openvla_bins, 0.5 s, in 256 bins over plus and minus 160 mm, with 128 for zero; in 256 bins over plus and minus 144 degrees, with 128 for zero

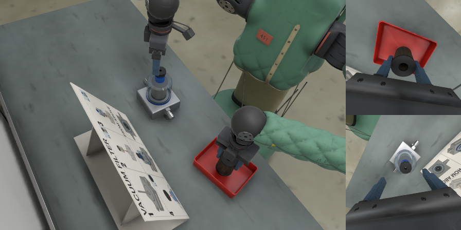R -45 -177 942, -9 56 82, -11 82 -57, 98. L 171 138 913, -9 56 82, 79 54 -29, 54. Camera 897, 9 -56 -82

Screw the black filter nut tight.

94 73 136 128 128 128 255 126 136 139 128 128 128 105
